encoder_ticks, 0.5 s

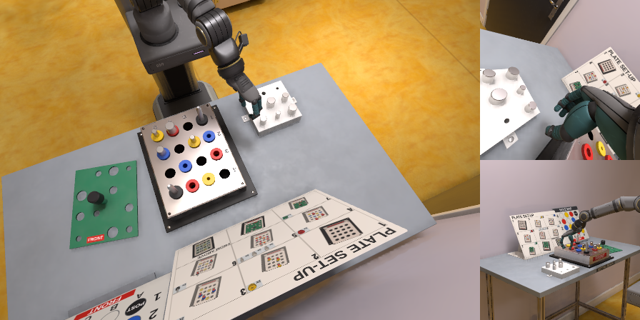R joints -8 25 7 87 -2 31 -3, 586 145 106, 0 0 -100, 95 30 0, 28, tips 12 19 105, 18 60 106, 3 59 105. Torso joints 493. Base. Camera 925 -18 660, -35 13 -93, 39 92 -1
1962,2328,2132,3041,2029,2405,2014,28,12,19,105,18,60,106,3,59,105,493,0,0,2048

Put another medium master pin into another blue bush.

1864,2394,2201,2989,2008,2400,1981,28,12,19,105,18,60,106,3,59,105,493,0,0,2048
